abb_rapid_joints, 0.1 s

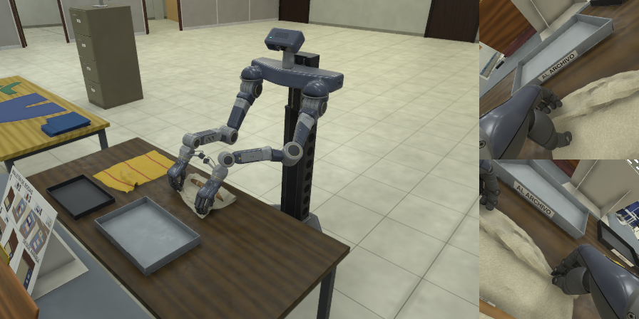R joints -6 49 -5 53 0 -65 10, 693 -116 15, 0 4 -100, 100 2 0, 0, tips 15 43 124, 22 51 126, 4 49 125, -13 47 122, -28 49 109. L joints 10 62 -59 47 30 -57 36, 710 94 16, 2 -3 -100, -100 -2 -2, 54, tips 15 -14 124, 21 -80 126, 4 -84 125, -13 -80 121, -27 -82 109. Torso joints 531. Base. Camera 1560 1158 990, -62 -62 -48, -70 71 -1
T_ROB_R: MoveAbsJ [-5.8,49.0,-4.7,53.1,-0.1,-64.9,9.6], vmax, fine, tool0;
T_ROB_R: g_MoveTo 0.0;
T_ROB_R: Set_thumb [14.7,42.6,124.3];
T_ROB_R: Set_index [22.1,51.1,125.9];
T_ROB_R: Set_middle [3.5,49.3,124.6];
T_ROB_R: Set_ring [-12.6,46.6,122.0];
T_ROB_R: Set_little [-27.5,49.2,109.3];
T_ROB_L: MoveAbsJ [9.8,62.4,-59.0,46.7,29.6,-57.1,36.1], vmax, fine, tool0;
T_ROB_L: g_MoveTo 53.5;
T_ROB_L: Set_thumb [14.8,-13.6,124.4];
T_ROB_L: Set_index [21.1,-80.2,125.6];
T_ROB_L: Set_middle [4.2,-84.1,125.4];
T_ROB_L: Set_ring [-12.7,-80.1,121.3];
T_ROB_L: Set_little [-27.1,-81.6,109.3];
Set_torso [531.2];
Set_base [0.0,0.0,0.0];

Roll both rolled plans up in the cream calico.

T_ROB_R: MoveAbsJ [-5.8,49.1,-4.7,52.7,-0.2,-64.7,9.6], vmax, fine, tool0;
T_ROB_R: Set_thumb [21.4,86.0,96.1];
T_ROB_R: Set_index [17.4,23.2,110.7];
T_ROB_R: Set_middle [5.0,38.0,118.0];
T_ROB_R: Set_ring [-12.6,46.5,122.0];
T_ROB_R: Set_little [-27.5,50.0,109.3];
T_ROB_L: MoveAbsJ [9.7,62.2,-59.2,46.3,29.3,-56.6,36.3], vmax, fine, tool0;
T_ROB_L: g_MoveTo 49.1;
T_ROB_L: Set_thumb [14.9,-17.0,124.3];
T_ROB_L: Set_index [21.1,-79.1,125.6];
T_ROB_L: Set_middle [4.2,-82.1,125.4];
T_ROB_L: Set_ring [-12.7,-77.8,121.3];
T_ROB_L: Set_little [-27.1,-78.6,109.3];
Set_base [0.1,0.2,0.0];
